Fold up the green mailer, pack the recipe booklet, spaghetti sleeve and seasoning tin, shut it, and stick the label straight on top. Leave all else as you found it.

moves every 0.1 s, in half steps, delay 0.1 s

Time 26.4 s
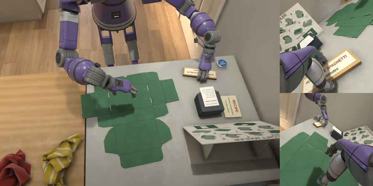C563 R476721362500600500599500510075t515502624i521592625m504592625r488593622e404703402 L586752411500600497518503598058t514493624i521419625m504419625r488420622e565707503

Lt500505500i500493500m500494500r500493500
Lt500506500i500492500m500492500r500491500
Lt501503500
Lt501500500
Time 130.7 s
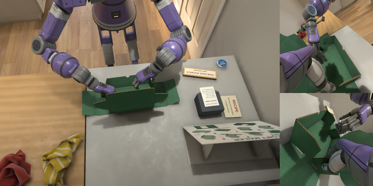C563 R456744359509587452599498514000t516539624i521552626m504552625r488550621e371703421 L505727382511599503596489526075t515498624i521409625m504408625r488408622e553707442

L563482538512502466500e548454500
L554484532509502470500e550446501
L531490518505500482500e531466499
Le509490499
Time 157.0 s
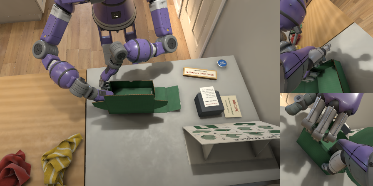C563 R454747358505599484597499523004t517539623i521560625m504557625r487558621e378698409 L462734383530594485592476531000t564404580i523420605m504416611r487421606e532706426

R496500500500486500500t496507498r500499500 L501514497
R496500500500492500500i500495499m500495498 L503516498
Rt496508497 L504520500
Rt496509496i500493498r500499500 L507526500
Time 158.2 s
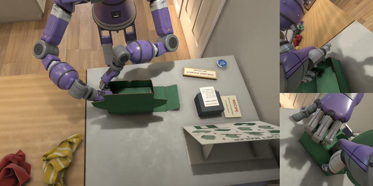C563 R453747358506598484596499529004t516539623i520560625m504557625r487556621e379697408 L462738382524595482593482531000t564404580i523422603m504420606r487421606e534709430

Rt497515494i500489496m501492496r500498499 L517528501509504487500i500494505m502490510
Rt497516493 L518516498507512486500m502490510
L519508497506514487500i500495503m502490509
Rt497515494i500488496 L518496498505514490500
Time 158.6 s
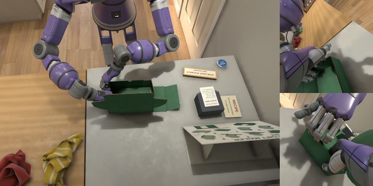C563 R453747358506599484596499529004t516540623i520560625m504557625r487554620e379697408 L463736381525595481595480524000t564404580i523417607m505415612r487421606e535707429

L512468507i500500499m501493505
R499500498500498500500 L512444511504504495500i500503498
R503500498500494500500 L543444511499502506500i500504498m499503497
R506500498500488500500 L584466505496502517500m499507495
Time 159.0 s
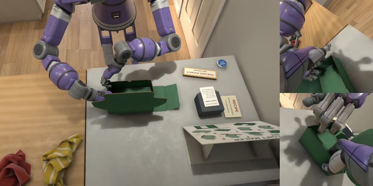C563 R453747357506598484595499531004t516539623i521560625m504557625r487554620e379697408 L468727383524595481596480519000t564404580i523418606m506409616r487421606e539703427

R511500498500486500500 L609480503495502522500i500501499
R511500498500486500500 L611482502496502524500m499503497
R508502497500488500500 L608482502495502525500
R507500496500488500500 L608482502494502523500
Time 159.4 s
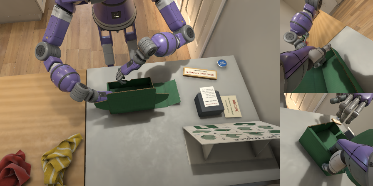C563 R455747357508598485592499539004t516539623i521560625m504556625r487554620e382697406 L490723383507597477598498518000t564404580i523419605m505415611r487421606e560702443

R508500497500486500500 L611486502494502523500
R506502498500486500500 L608492505495502525500
R503502498 L611500507495502525500
Rt497512495i500491497m500494497 L609510511495504525500
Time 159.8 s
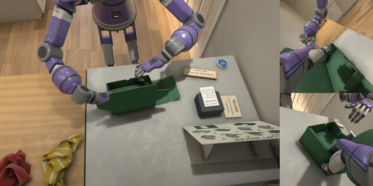C563 R457747356510598485588498547004t516539623i521560625m504556625r487554620e385697404 L512720384488595472597516516000t564404580i523419605m505415611r487421606e573697461

Rt499504499i500497499m500498499 L610516512495504525500
R500500500t500499500i500501500m500501500r500501500 L609516513496502524500
Rt500499500i500502500m500501500 L609516513495502522500
Rt500499500i500502500m500502500r500502500 L601516513495502522500
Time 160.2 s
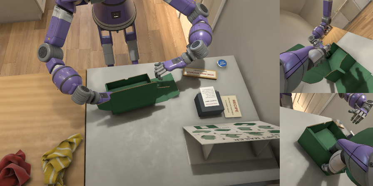C563 R457747356509598485588499547007t516537623i521561625m504558625r487555620e385697404 L535723386471591469593534513000t564404580i523419605m505415611r487421606e577695473

Rt500498500i500502500m500502500r500503500 L562512508497502514500
Rt499494500i500505500m500507500r500508500 L521506503
Rt499486501i500511500m500512500r500511501
R500498500t499495501i500502500m500503500r500505501
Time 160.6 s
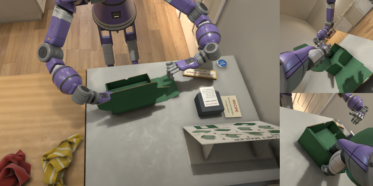C563 R457747356509598485588499547021t516531624i521568625m504565625r487563621e385697404 L543724387465588468591541512000t564404580i523419605m505415611r487421606e577695474

R500478504498512501500t500493501i500504500m500504500r500507501 L497502499500500500500
R499456510498524501500t500491500i500507500m500508500r500510500
R497446514497528499500t500485500i500514500m500514500r500516500
R500446514496528498500t500485500i500513500m500514500r500514500
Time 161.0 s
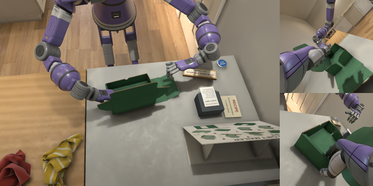C563 R456740358507598483594500535042t515519624i521577625m504575625r487575621e380695406 L543724387465588468591541512000t564404580i523419605m505415611r487421606e577695474

R501446513496528498500m500509500r500509500
R503448515498528501500i500503500
R511460524504520514500r500502500
R521474532510514527500
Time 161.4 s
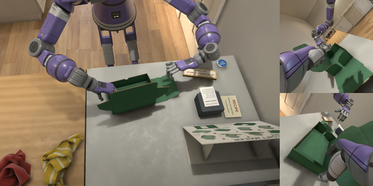C563 R457729361500598481599503517060t515509624i521584625m504584625r487584621e376692407 L543724387465588468591541512000t564404580i523419605m505415611r487421606e577695474

R527482538514510534500
R527482538514510534500
R526482540514510534500e557478459
R524484537513508532500
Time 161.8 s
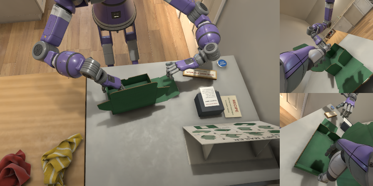C563 R462725370475597492596526510060t515509624i521584625m504584625r487585621e386689398 L543724387465588468591540512000t564404580i523419605m505415611r487421606e577695474

R514490522509504521500
R505496508503502508500
hold
R500500500
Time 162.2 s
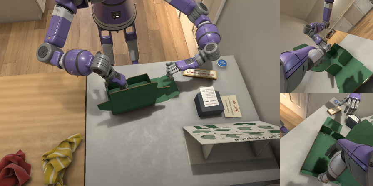C563 R463724373466594496594534509060t515509624i521584625m504584625r487585621e391687395 L543724387465588468591541512000t564404580i523419605m505415611r487421606e577695474

hold
Rt516506501i501510499m500505501r500501500
Rt542530494i502528494m500517502r500511500
Rt553554478i504544483m500543495r498527498
Rt535570460i504542478m500559479r497542488
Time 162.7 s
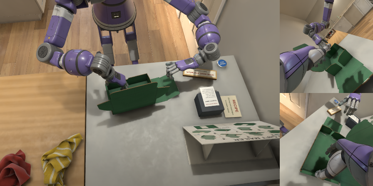C563 R463724373466594496594534509060t547526623i522605622m504597627r487592622e391687395 L543724387465588468591541512000t564404580i523419605m505415611r487421606e577695474

Rt500567455m500541481r496545478
Rr497530480
Rt490517487i501506493m501508492r499510492
Rt496504498i500496502m501503497r500499501
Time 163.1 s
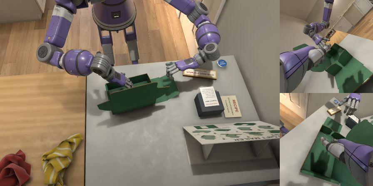C563 R463724373466594496594534509030t565597577i526638603m504646609r483640603e391687395 L543724387465588468591541512000t564404580i523419605m505415611r487421606e577695474

Rt501499501i499474512m500484509r501489508
Rt502496504i497451510m500455515r502467513
Rt504495504i498453500m500445505r503449506
Rt503496503i499470492m500457494r503453496
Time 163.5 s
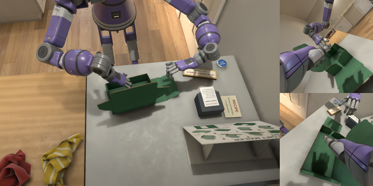C563 R463724373466594496594534509000t562599577i524600613m504616620r485616614e391687395 L543724387465588468591541512000t564404580i523419605m505415611r487421606e577695474

Rr501475493
Rm500492496r500492496
Rr500497498
hold
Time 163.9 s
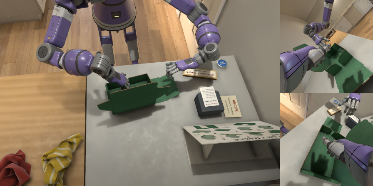C563 R463724373466594496594534509000t565596579i523581605m504584611r486580607e391687395 L543724387465588468591541512000t564404580i523419605m505415611r487421606e577695474

Lt507509506i500498506m500499501
Lt512536523i499490516m500495506r500497504
Lt496567539i498481518m500487511r500488511
Lt459586537i498480511m500482511r500479514
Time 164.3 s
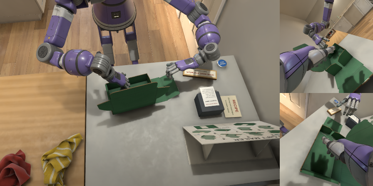C563 R463724373466594496594534509000t565596579i523581605m504584611r487579606e391687395 L543724387465588468591541512016t575439603i522407621m504409618r487416612e577695474

Lt445572520m500488506r501481510
Lt458542504i500496500m500493503r501485504
Lt481519497m500497501
Lt493507498r500497500
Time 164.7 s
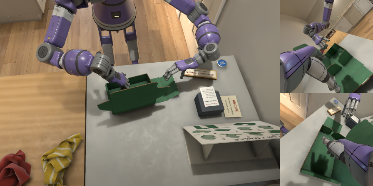C563 R463724373466594496594534509000t565596579i523581605m504584611r487579606e391687395 L543724387465588468591541512096t521509624i521394624m504395625r488393622e577695474

Lt494503499
hold
hold
R502526499500498500500 L504506502t499492501i500503501m500504500r500503500
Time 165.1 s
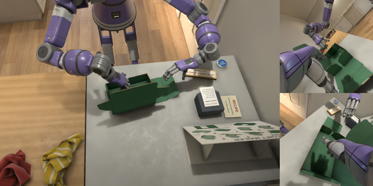C563 R463724373466594496594534509000t565596579i523581605m504584611r487579606e391687395 L543724387465588468591541512096t515512623i521394624m504394625r488393622e577695474

R503554498501496502500 L506512506499500503500t500488501i500509501m500510500r500509500
R503566498501494502500 L507516507499498506500t500488501i500511501m500513500r500512500
R502564496500494500500 L506516506499498506500t500488500i500512500m500513500r500511500
R501564497499494498500 L506516506498500504500t500487500i500511500m500513500r500512500
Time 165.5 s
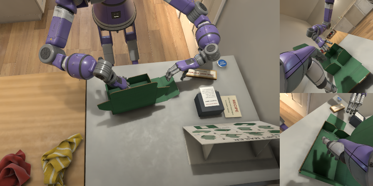C563 R464736372466594496593535513000t565596579i523581605m505584611r487579606e392692397 L544727388463587467589543512075t515498624i521407626m504408625r488406622e577697475

R501564497 L506516506498500504500t500488500i500511500m500512500r500512500
R502566499500496500500 L507516507499500506500t500487500i500511500m500512500r500512500
R503560498500494500500 L506514506499498506500t500489500i500511500m500512500r500512500
R502542499 L506516506498498504500t500490500i500512500m500512500r500512500
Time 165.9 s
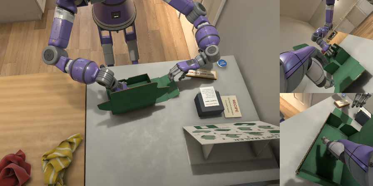C563 R464748372466594495593535516000t565596579i523581605m505584611r487579606e393696400 L545730389460585466588546512048t515484624i521420626m504422625r488419622e576698476

R499522498 L506516506498500504500t500499500i500503500m500501500r500507500
R500514500 L504514507499500506500t501483496i499511498m500504499r500506500
R500514500 L504516507499500506500t500498500i500504500m499503500
R500514500 L507516507498500504500i500502500m500501500
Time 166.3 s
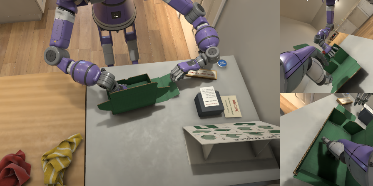C563 R465753372467594494593534517000t565596579i523581605m505582610r487579606e394698401 L546733390457583465586550512024t516470623i521433625m504430625r488430622e574700477

R497518499m500502501 L509516506498498504500t501486496i500509498m500505499
Rm500503502 L506516506499498506500t500501500i500501500m500501500
Rm500505503 L505516504t501491498i500505499m500503500
L507516503499500503500t499509502i500495501m500499501
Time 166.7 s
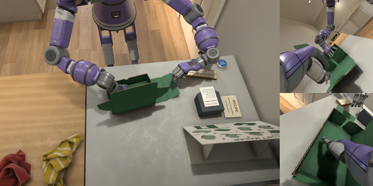C563 R465754372469595494593532517000t565596579i523581605m505581609r487579606e393699401 L547736392454581463584553512019t516468623i521436625m504433625r488431622e573702478

Rm500506504 L508516505498500504500
L506516506499500506500
Rm499507503 L505514504
Rm499507503 L503508501499500503500
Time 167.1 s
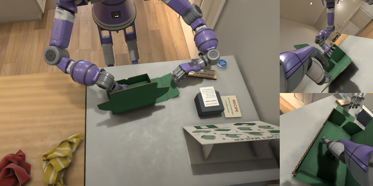C563 R465754371469595494593531517000t565596579i523581605m505581611r487579606e393699402 L549740393452579462582556511027t515474624i521432625m504432625r488431622e572703478

L502502499
Rm499508503
hold
Rm499508503
Rm499509503
L502500496
hold
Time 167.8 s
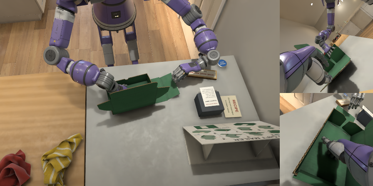C563 R465754372469595494593531517000t565596579i523581605m505582611r487579606e393699402 L549740393451579462582556511027t515474624i521432625m504432625r488431622e572704478

Rm499510503
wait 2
Rm499510503 L502518499
Rm499511503 L502538499
L501548497
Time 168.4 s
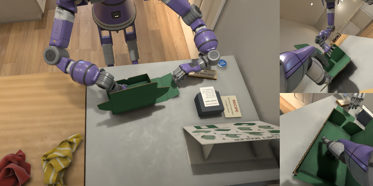C563 R465754371469595494593531517000t565596579i523581605m505582611r487579606e393699402 L549742393451579462582556511027t515474624i521432625m504432625r488431622e571705477

L498544497
Rm498511503 L491532497
L481516493
Rm498512503 L476504489
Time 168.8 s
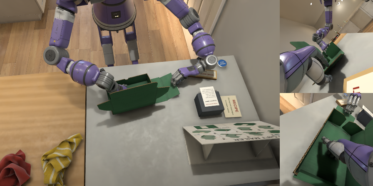C563 R465754371469595494593531517000t565596579i523581605m505582611r487579606e393699402 L548750393451579462582556511027t515474624i521432625m504432625r488431622e568707475

L475498490
L485484491e507494503
L497472492
L503478493
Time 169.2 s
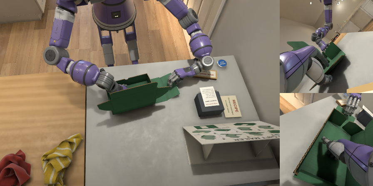C563 R465754372469595494593531517000t565596579i523581605m505583611r487579606e393699402 L543748391451579462582556511027t515474624i521432625m504432625r488431622e569707476

Rm499512503
hold
Rm499513503 Lt500498500i500502500m500503500r500503500
Lt500495500i500504500m500505500r500505500
Li500504500m500505500r500505500
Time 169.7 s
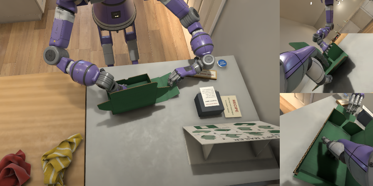C563 R465754372469595494593531517000t565596579i523581605m505583611r487579606e393699402 L543746391451579462582556511025t515474624i521433625m504434625r488433622e569707476

Lt500496500i500504500m500505500r500506500
Lt500496500i500504500m500505500r500505500
Lt500502500i500504500m500505500r500506500
Li500504500m500505500r500506500
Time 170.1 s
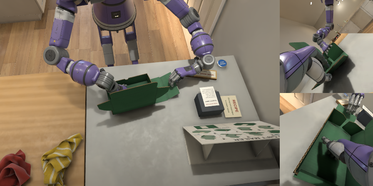C563 R465753371469595494593531517000t565596579i523581605m505583611r487579606e393699402 L544746391451579462582556511015t515469624i521438625m504440625r488440622e569707476

Rm499513504 Li500504500m500505500r500506500
Lt500501500i500505500m500505500r500506500
Li500505500m500505500
Rm498514504 Li500505500m500504500
